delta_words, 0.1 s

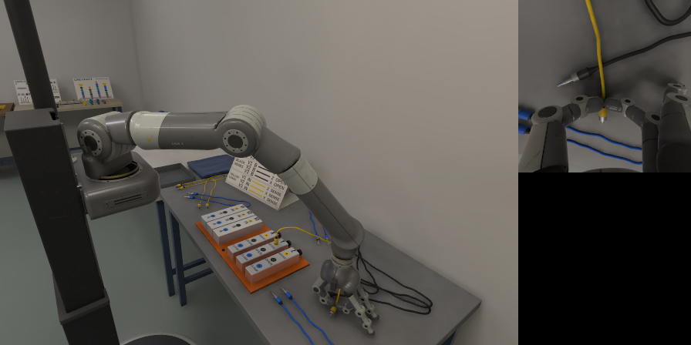R 257 746 660, 3 100 -1, 84 -3 -53, 0, tips 0 -14 158, 30 110 169, 0 9 161, -30 112 167. Base. Camera 1619, 1 41 91, 100 -3 0

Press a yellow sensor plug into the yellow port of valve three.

R left 1 up 20 open 1t500509495i500505497m500484490r500495502 B500500500
